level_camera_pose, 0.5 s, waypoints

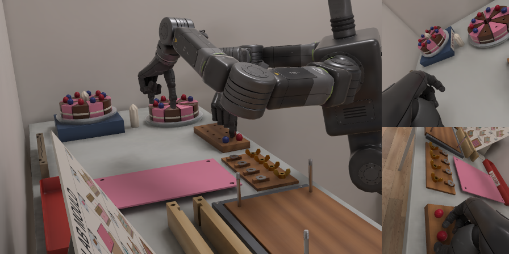R 90 440 1456, 0 100 0, -21 0 -98, 16, tips 15 25 124, 16 69 125, 6 44 74, -10 40 66, -21 39 60. L -103 324 1394, 0 100 0, 67 0 -74, 53, tips 15 -1 124, 15 -93 125, 6 -44 74, -10 -40 66, -21 -39 59. Base. Camera 1337, -2 28 96, 100 7 0
R523610614500600500479500402016t500500500i500500500m500500500r500500500l500500500 L474581599500600500567500426053t500500500i500500500m500500500r500500500l500500500 B500500500

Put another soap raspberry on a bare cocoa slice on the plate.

R523610614500600500479500402006t500508500i500495500l500500499 Lt500501500r500500499
